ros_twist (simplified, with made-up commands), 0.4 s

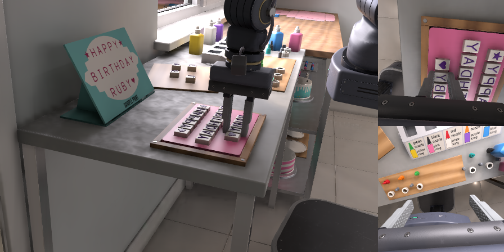R 365 -95 270, 0 0 -100, 0 -100 0, 110. L 257 562 25, 0 0 -100, 98 18 0, 25. Camera 16 1236 322, 42 -82 -39, -88 -48 6

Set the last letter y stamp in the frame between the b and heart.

right_twist: {linear: {x: 0.000, y: 0.000, z: 0.000}, angular: {x: 0.00, y: 0.00, z: 0.00}}
right_gripper: {position: 0.110}
left_twist: {linear: {x: 0.000, y: 0.000, z: 0.000}, angular: {x: 0.00, y: 0.00, z: 0.00}}
left_gripper: {position: 0.037}
